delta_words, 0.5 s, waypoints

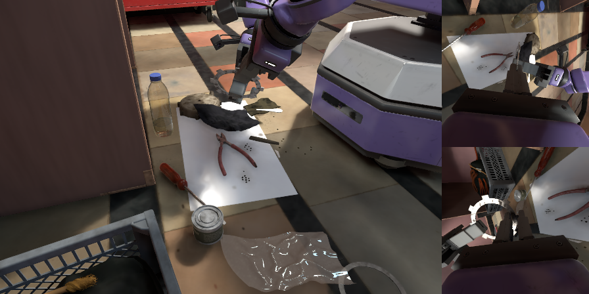R 29 273 550, -31 50 -81, -3 85 53, 16. L 40 205 498, -36 75 56, 20 -52 83, 1. Camera 454, -1 60 80, 100 1 0

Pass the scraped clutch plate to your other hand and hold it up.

R right 1 up 2 away 3 open 21 L close 1
